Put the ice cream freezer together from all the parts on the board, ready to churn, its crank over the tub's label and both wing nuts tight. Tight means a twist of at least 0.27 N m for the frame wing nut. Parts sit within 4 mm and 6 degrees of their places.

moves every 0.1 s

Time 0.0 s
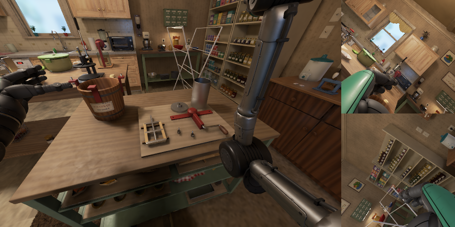C535 R541475357462486591592495538096t515488623i521606624m504606625r487607622l472604602e542568298 L416526331544492590588526459096t515512623i521394624m504394625r487393622l472396602e413607227 E492524

R497501500 L497502500
R498498502500500500500e503500498 L500502503e516500513
R498491501e491494494 L499494502e527496516
R499482500e482485490 L498484501500500500500e535487516
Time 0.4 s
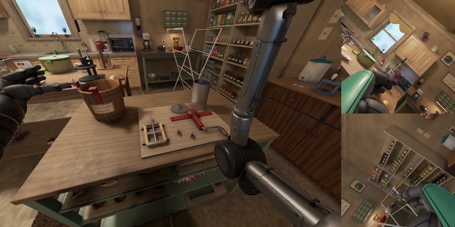C534 R541475357461486591592495538096t515488623i521606624m504606625r487607622l472604602e539569298 L417526332544493589587526459096t515512623i521394624m504394625r487393622l472396602e415609229 E492524

R499476499e480477488 L498477500e537479516
R498472500e482471488 L499474500e535475517
R498476503e487472489 L499477502e532475514
R497479505e491474490 L498481504e529475510
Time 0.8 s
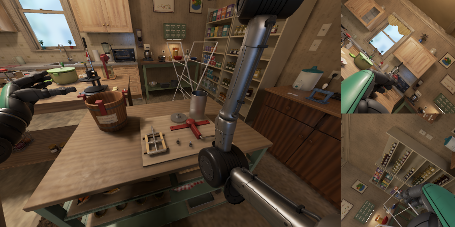C531 R540475362461485591592495539096t515488623i521606624m504606625r487607622l472604602e526570299 L415526337544492590588526460096t515512623i521394624m504394625r487393622l472396602e423611239 E492524

R498482505e495477490 L498484504e528476506
R498482505e495475491 L498484504e528476506
R498482504e495475492 L499484503e529476506
R497483504e494475492 L499485504e530476506
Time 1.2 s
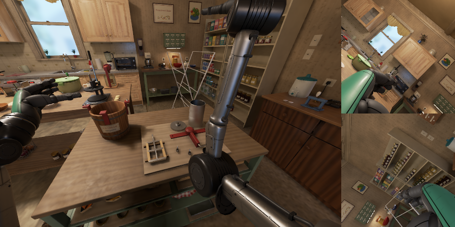C529 R539477367461485591592495539096t515488623i521606624m504606625r487607622l472604602e518571298 L414528342544492590588526460096t515512623i521394624m504394625r487393622l472396602e427611243 E492524

R497488506e494477491 L499490505e531477502
R497494506e493482491 L498496505499501500500e531481500
R497501505e497490496 Le528490501
hold
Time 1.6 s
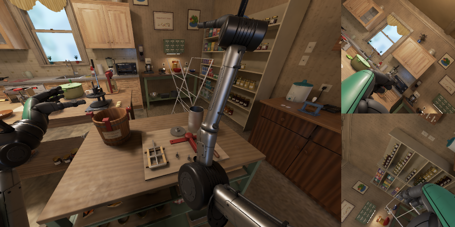C528 R538481371461486591592495539096t515488623i521606624m504606625r487607622l472604602e511571294 L414532345544492590588526459096t515512623i521394624m504394625r487393622l472396602e432611245 E492524

L499505504
R498500504
R498500503499500500500
B501500503
